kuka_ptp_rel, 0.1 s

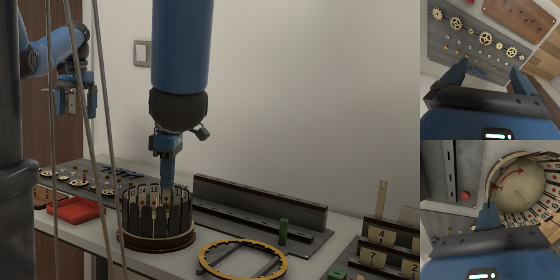R joints -25 3 90 0 -94 -73, 421 -57 107, 0 0 -100, -99 -13 0, 3. L joints 9 23 84 0 -107 -9, 565 296 224, 0 0 -100, 0 100 0, 94. Torso joints 845. Base. Camera -555 -462 455, 93 29 -22, 31 -95 6

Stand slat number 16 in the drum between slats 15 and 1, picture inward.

R: PTP_REL {A1 -0.02, A2 -0.04, A3 -0.07, A4 0.00, A5 0.11, A6 0.02}
R: GRIP(0.0)
